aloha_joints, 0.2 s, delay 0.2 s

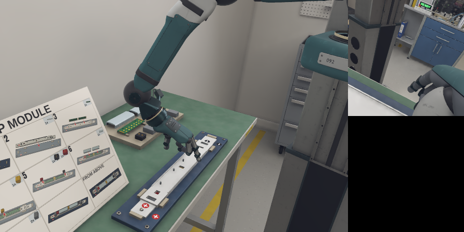R joints 54 85 69 69 -149, 265 -335 74, -35 -6 -94, -20 98 1, 67, tips 15 -9 123, 15 103 124, 6 44 74. Torso joints 936. Base. Camera 962 181 606, -70 -57 -43, -66 75 9
[0.944, 1.481, 1.198, 1.199, -2.593, 0.70, 0.015, -0.009, 0.123, 0.015, 0.103, 0.124, 0.006, 0.044, 0.074, 0.936, 0.000, 0.000, 0.000]

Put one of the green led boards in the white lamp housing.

[1.012, 1.438, 1.221, 1.043, -2.227, 0.36, 0.016, 0.016, 0.106, 0.015, 0.083, 0.114, 0.006, 0.044, 0.074, 0.936, 0.000, 0.000, 0.000]
